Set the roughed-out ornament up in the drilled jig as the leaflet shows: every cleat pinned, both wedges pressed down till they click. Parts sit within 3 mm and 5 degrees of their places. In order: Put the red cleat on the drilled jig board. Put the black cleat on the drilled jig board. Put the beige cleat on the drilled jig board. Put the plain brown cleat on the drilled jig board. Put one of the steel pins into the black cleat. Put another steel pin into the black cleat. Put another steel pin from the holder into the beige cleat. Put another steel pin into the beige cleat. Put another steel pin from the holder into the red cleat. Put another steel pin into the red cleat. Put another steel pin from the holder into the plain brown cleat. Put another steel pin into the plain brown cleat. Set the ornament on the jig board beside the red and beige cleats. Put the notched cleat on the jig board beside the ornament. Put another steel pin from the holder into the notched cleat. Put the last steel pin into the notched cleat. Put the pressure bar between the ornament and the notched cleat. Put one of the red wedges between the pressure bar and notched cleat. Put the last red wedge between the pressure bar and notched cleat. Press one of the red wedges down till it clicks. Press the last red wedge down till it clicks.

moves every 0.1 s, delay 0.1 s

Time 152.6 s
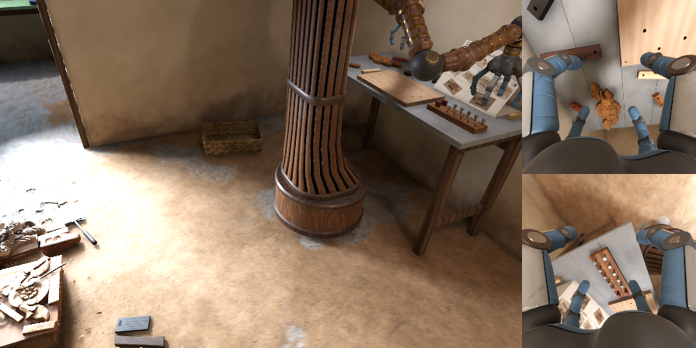C535 R744651603500600500435500576134t500419679i573500679m500573679r427500679e648608572 L723658821499600500442499419134t500581679i572500679m500428679r428500679e680598730

Rt500509500i488500500m500488500r512500500 L502515540500517499500t500491500i488500500m500512500r512500500
Rt500509500i488500500m500488500r512500500 L501516540501518499500t500491500i488500500m500512500r512500500e507511534
Rt500511500i487500500m500487500r513500500 L502516539501518499500t500489500i488500500m500512500r512500500
Rt500512500i487500500m500487500r513500500 L502516539500518499500t500488500i488500500m500513500r512500500
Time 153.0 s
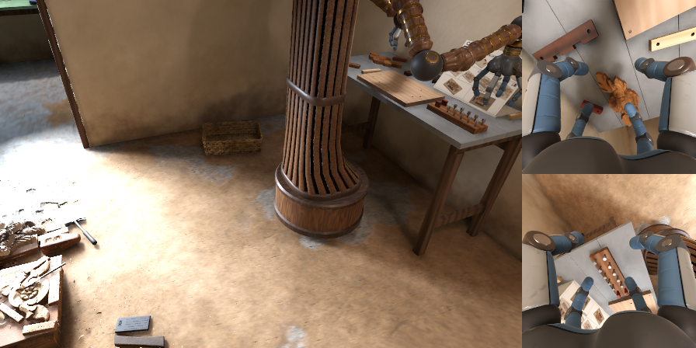C535 R744652603500600500435500576112t500429679i560500679m500561679r440500679e648608572 L724665837499600500424499435112t500571679i560500679m500440679r440500679e683602743

Rt500512500i487500500m500487500r513500500 L502516540500518499500t500488500i487500500m500513500r513500500
Rt500513500i487500500m500487500r513500500 L501516540501517499500t500487500i487500500m500513500r513500500
Rt500513500i487500500m500487500r513500500 L501515538501517498500t500487500i494500500m500506500r506500500e501505534
Rt500513499i487500499m500487499r513500499 L501513535501516499500t500487500i494500500m500506500r506500500
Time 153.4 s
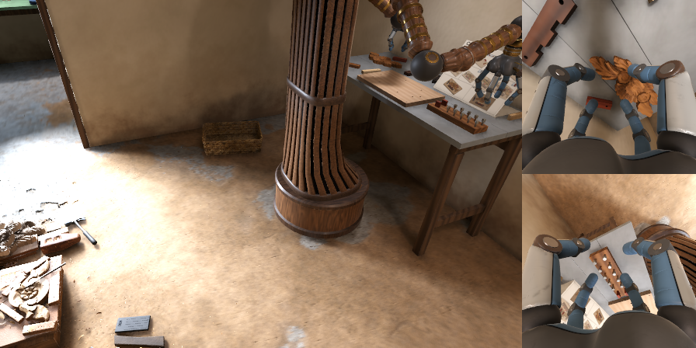C535 R744651603500600500435500576082t500444679i545500679m500545679r455500679e648608572 L725672855499600499409499459082t500556679i545500679m500455679r455500679e684607760

Rt500513499i486500499m500487499r514500499 L502511531501514499500t500488500
Rt500513500i488500500m500488500r512500500 L501509523500510499500t500495498i489500497m500511497r511500497
Rt500512500i495500500m500495500r505500500 L500505515500507499500t500498500i499500500m500501500r501500500
Rt500512500i496500500m500496500r504500500 L499502507t500498500i501500500m500499500r499500500
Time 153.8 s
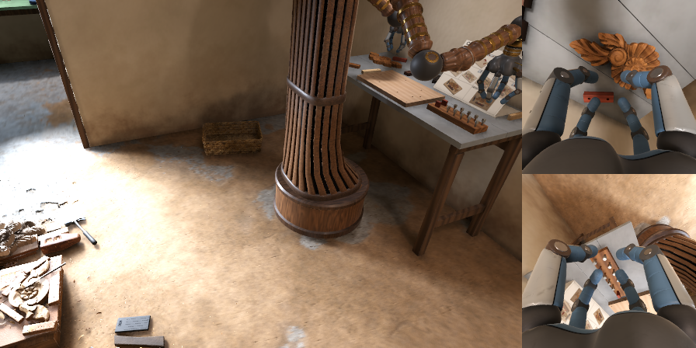C535 R744652603499600500435500576050t500461679i530500679m500530679r470500679e648608572 L726678868499600499402499479060t500541679i538500679m500462679r462500679e684607774

Rt500502499i495500498m500495498r505500498
Rt500507496i485500493m500484493r515500493 L499499500
Rt500504500i499500500m500499500r501500500
Rt500505499i495500498m500496498r505500498
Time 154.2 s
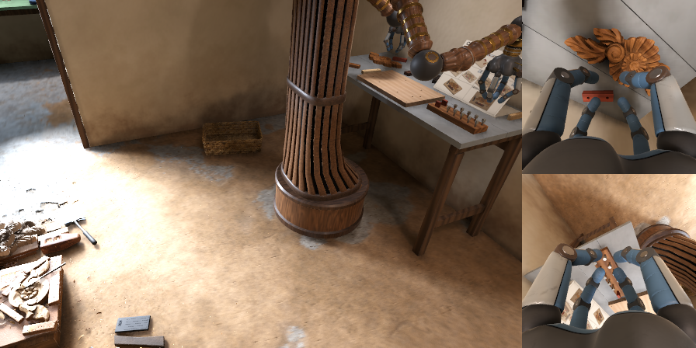C535 R744652603499600500435500576033t500470678i522500677m500522677r478500677e648608572 L726678869499600500402499482059t500540679i539500679m500461679r461500679e684608775

Rt500509496i489500494m500490494r511500494
R498498501t500500501i505500502m500505502r495500502 L499500501
R497498501t500500501i502500501m500501501r498500501 L500500501
Rt500494504i512500506m500511506r488500506
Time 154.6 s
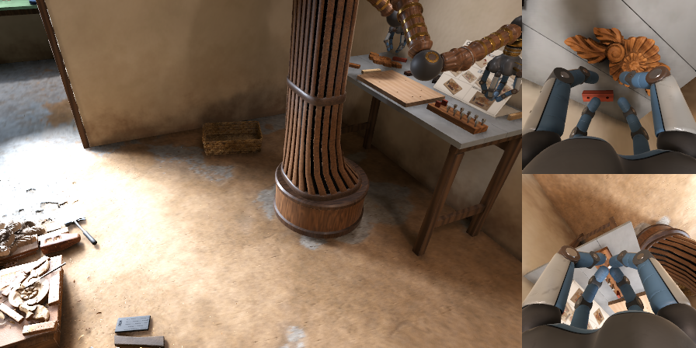C535 R744651603499600500435500576017t500478675i514500673m500515673r486500673e648608572 L727679870500600500402499482059t500539679i539500679m500461679r461500679e684608775

Rt500498502
Rt500499501i505500502m500505502r495500502
hold
hold
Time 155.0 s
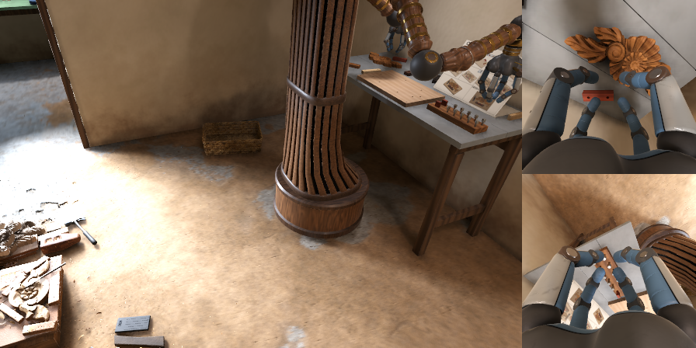C535 R743651603500600500435500576032t500474679i525500679m500525679r475500679e647608572 L727679870500600500402499482059t500539679i539500679m500461679r461500679e684608775

Le491513505
Le483522509
Le482522511
R499498501 L498500501500500499500e482520512
